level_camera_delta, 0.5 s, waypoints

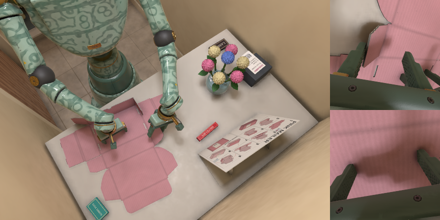R -248 1133 300, 1 100 -1, -85 0 -53, 99. L -53 1086 304, -33 88 -36, -77 -47 -44, 60. Base. Camera 1148, -1 94 35, 100 1 0

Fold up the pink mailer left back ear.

R499510500500500500501 L498497497502503502499 B500500500
